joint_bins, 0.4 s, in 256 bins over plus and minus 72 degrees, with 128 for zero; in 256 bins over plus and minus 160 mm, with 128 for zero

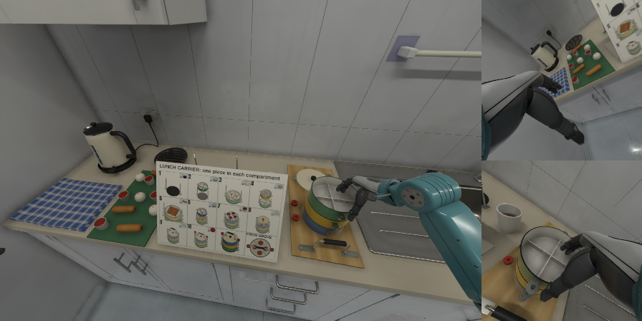R joints -6 41 21 125 40 -81 32, 404 -404 165, 7 19 -98, 95 -33 0, 94, tips 15 -8 124, 24 101 125, 6 101 125. L joints -22 45 55 129 66 -90 0, 308 482 241, 0 0 -100, -100 0 0, 96, tips 15 12 123, 21 -106 124, 4 -106 125. Torso joints 373. Base. Head -9 40. Camera 131 -14 625, 75 -12 -65, -16 -99 0

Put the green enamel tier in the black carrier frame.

125 124 125 123 124 136 125 250 128 128 128 128 128 128 128 128 128 128 128 128 128 128 128 128 255 128 128 128 128 128 128 128 128 128 128 128 128 128 128 128
